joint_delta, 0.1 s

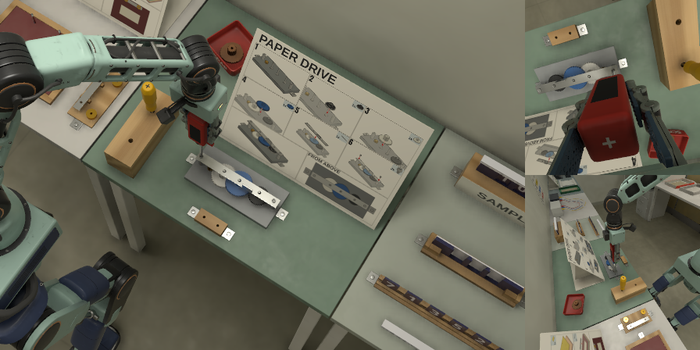R joints 27 19 -6 108 1 53 -31, 415 -239 195, 1 -2 -100, 2 100 -2, 41. Torso joints 328. Base. Camera -175 -644 1746, 34 15 -93, 52 -85 6

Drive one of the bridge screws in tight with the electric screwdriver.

R500505500505500489501490 B500500500
